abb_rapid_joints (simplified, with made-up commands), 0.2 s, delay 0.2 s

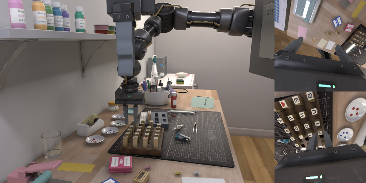R joints 99 14 -127 82 -56 13 -101, 581 -176 800, 0 0 -100, 99 -16 0, 24. L joints 131 29 -128 90 -74 35 145, 559 298 1071, 0 0 -100, 0 -100 0, 110. Torso joints 680. Base. Camera 537 675 1106, 2 -98 -22, -100 -2 -2
T_ROB_R: MoveAbsJ [98.6,14.2,-127.1,82.2,-56.2,12.9,-101.5], v10, fine, tool0;
T_ROB_R: g_MoveTo 24.0;
T_ROB_L: MoveAbsJ [130.8,28.5,-127.8,90.2,-74.5,35.0,144.6], v10, fine, tool0;
T_ROB_L: g_MoveTo 110.0;
Set_torso [680.0];
Set_base [0.0,0.0,0.0];

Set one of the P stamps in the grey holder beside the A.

T_ROB_R: MoveAbsJ [95.3,14.3,-125.6,80.3,-56.8,10.7,-103.0], v100, fine, tool0;
T_ROB_L: MoveAbsJ [131.1,28.3,-127.8,89.9,-74.7,35.4,144.3], v10, fine, tool0;
Set_torso [677.0];
